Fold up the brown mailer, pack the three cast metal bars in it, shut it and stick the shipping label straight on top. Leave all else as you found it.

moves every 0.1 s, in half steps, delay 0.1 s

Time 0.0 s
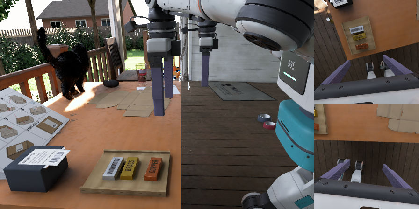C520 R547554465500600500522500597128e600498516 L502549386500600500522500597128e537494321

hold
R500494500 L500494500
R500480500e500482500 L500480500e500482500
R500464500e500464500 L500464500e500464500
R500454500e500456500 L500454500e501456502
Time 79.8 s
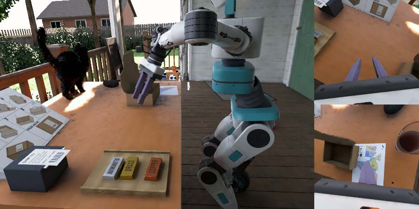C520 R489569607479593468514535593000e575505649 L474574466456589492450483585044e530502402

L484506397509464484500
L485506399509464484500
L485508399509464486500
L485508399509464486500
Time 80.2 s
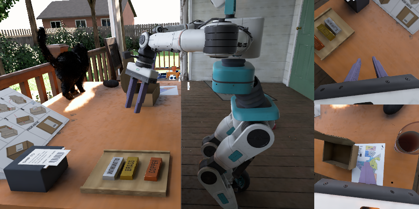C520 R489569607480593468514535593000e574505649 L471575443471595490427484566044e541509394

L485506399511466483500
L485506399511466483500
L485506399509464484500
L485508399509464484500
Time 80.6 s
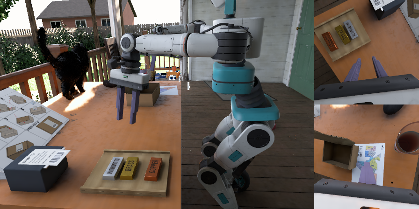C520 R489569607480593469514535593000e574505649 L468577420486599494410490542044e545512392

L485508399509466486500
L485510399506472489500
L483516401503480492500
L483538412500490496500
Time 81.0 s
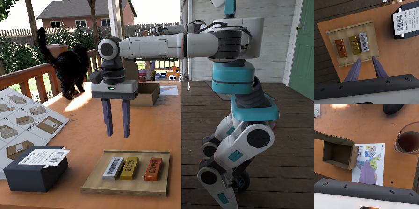C520 R489569607480593469514534593000e574505649 L465579398498600500402498518044e541511394

L486554426
L492538456
L495514487
hold
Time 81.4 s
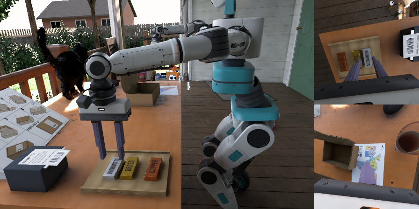C520 R489569607480593469514534593000e574505649 L463587382501600501401501513044e536511397

hold
L499500498
hold
R502500499
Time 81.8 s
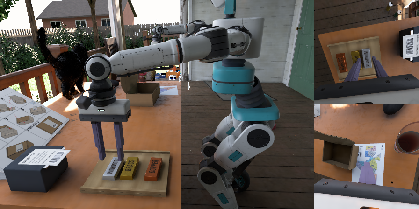C520 R489569607480593469514534593000e574505649 L462588382500600500401500514044e536511397

R504498499
hold
hold
hold
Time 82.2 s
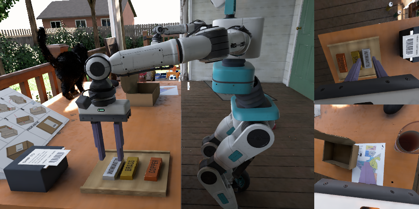C520 R489568606480593469514534593000e575505649 L462587382500600500401500514044e535511397

L500520511e499494503
L496538519500502500500e495500504
L496536512
L500528504
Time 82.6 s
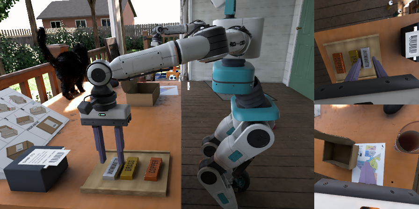C520 R489568606480593469514534593000e575505649 L462593385500600500401500515044e535511398

L500524500
L500524500
L500514500
hold
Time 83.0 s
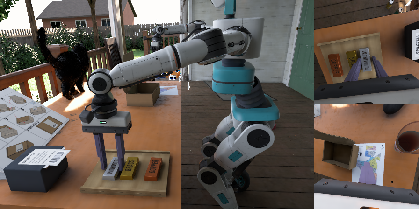C520 R489568607480593469514534593000e575505649 L462598385500600500401500515044e534513398

L502502499500500500460
L500502500500500500460
L500502500500500500460
hold
L500500500500500500460
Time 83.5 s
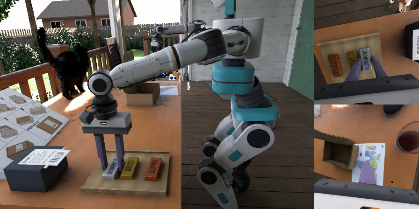C520 R489568606480593469514534593000e575505649 L462598385500600500401500515037e533513398

hold
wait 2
L502452506
L503404514500502500500
R501500502 L502386523500514500500
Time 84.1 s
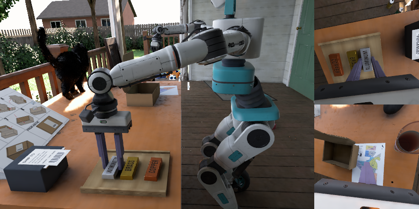C520 R489569606480593469514534593000e575505649 L462594385500600500401500515037e535512398

L503396531500528500500
L506424560502534499500
L507452590501536497500
L508478604499536498500
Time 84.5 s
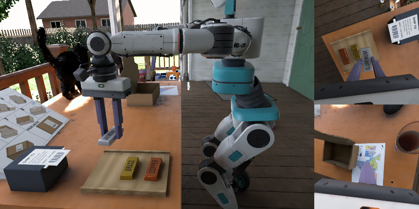C520 R489568607480593469514534593000e575505649 L463573394499600500405499532037e538509396

L506492611500536500500
L509500612502536499500
L507500613502536499500
L507500613502536499500
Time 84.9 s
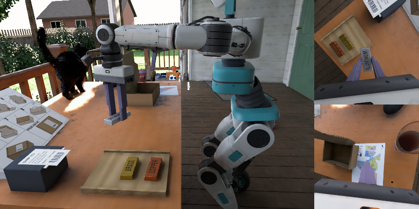C520 R489569607480593469514534593000e575505649 L464570418500600499418500557037e536507397

L507498613502536499500e471482524
L509500612502534499500e465478531
L509500612502534499500e461480537
L508500610502536499500e458482542
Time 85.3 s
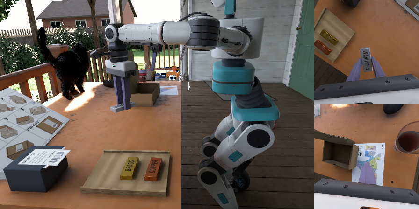C520 R489569607480593469514534593000e575505649 L465570443500600500436500577037e529504403

L508498610500536500500e458482546
L506498611500536500500e454484554
L506498611502536499500e455484560
L508500610502534499500e458484563
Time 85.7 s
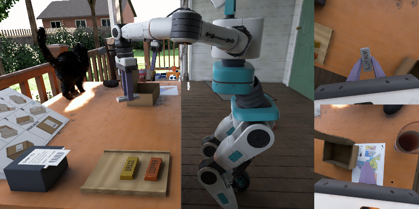C520 R489568607480593469514534593000e575505649 L467570468500600499460501592037e518500414

L508500610503534501500e460486569
L508500610501536502500
L508498610501536502500
L511498612502536499500
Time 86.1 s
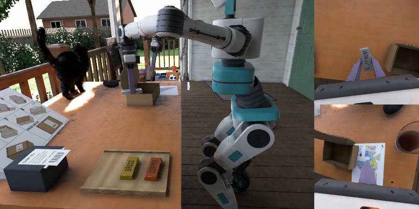C520 R489569607480593469514534593000e575505649 L468570492500600499487501599037e509497430

L515498610502534499500
L516498609501528502500
L520500608501522502500e486496591
L521500610503514501500e493494593
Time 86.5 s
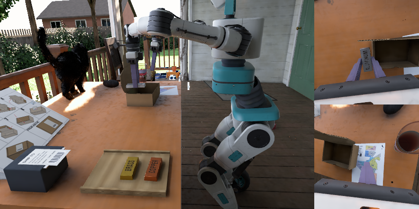C520 R489569607480593469514534593000e575505649 L471570517500600499512501599037e502497450

L523500609
L522498607
L520500608
L520508608
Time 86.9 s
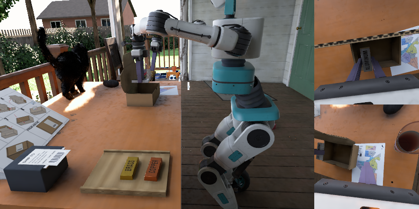C520 R489569607480593469514534593000e575505649 L475570542501600500518500598037e501497471

L520522602
L513556572
L507588540
L499606515
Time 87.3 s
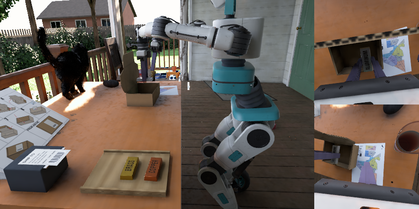C520 R489569607480593469514534593000e575505649 L480576563501600500518500598037e505503493

L497604503
L499572498
L499534498
L499516498
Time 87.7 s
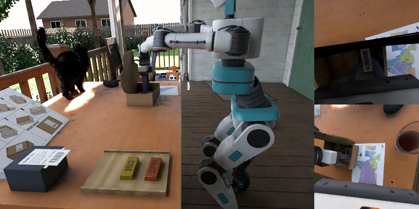C520 R489569607480593469514534593000e575505649 L480597565500600500518500598037e506514496

L499516498498500501511
hold
L500504500500500500500
hold
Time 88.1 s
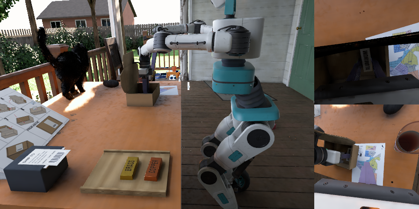C520 R489568607480593469514534593000e575505649 L479600565500600500518500598037e506516496

hold
hold
L500454500
L500408500e499444492
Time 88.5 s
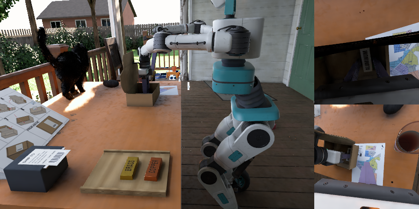C520 R489569607480593469514534593000e575505649 L480599565500600500518500598048e506516496

L500392494e500434489
L500402483
L498428451499496498500
L497456420499490498500
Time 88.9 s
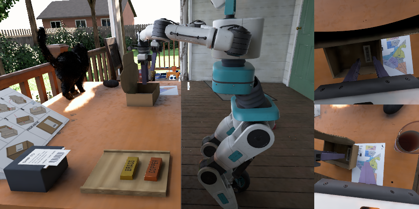C520 R489569607480593469514535593000e575505649 L479577562500600500518500598048e505503493

L496480401500482500500
L497494396499474498500
L496500394499472498500
L495502393499470498511
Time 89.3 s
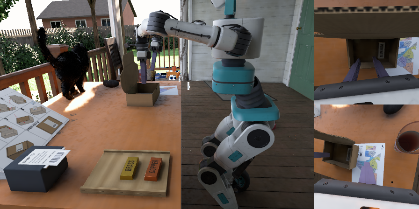C520 R489569607480593468514535593000e575505649 L479572540500600501502499600048e501497471

L495502393499470498500e507488401
L495504393499470498500e513490407
L497502392497470499500
L498502394497472499500
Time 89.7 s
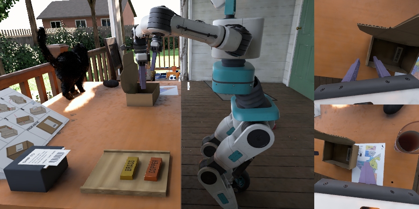C520 R489569607480593468514535593000e575505649 L478573516499600501479499598059e503494448

L496500394499472498500
L495500393499470498500
L496500394497470499500e540504420
L497502396497472499500e544506425
